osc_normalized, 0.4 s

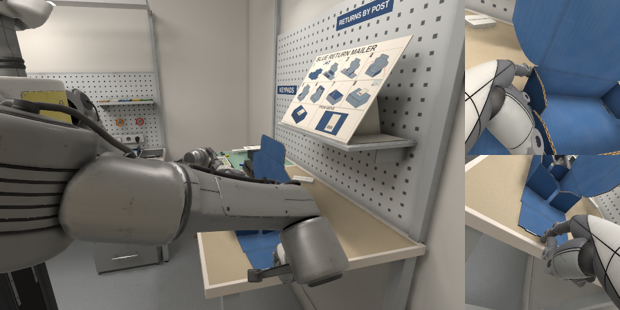R 648 -350 5, 9 8 -99, 23 97 10, 0, tips 27 86 101, 30 113 132, 5 43 70, -11 41 64. L 646 63 33, 0 -82 -57, -99 -7 9, 104, tips 6 36 119, 27 -138 121, 5 -43 69, -8 -78 129. Base. Camera 454 -728 425, 20 94 -28, 98 -21 -2

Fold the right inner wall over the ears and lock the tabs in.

[0.004, 0.006, -0.021, 0.276, 0.005, -0.002, 1.00, 0.000, 0.000, 0.000, 0.009, 0.033, -0.010, 0.000, 0.000, 0.000, 0.000, 0.000, 0.000, 0.002, -0.002, -0.001, 0.000, 0.000, 0.000, -0.83, 0.000, 0.000, 0.000, 0.000, 0.000, 0.000, 0.000, 0.000, 0.000, 0.000, 0.000, 0.000, 0.000, 0.000, 0.000]
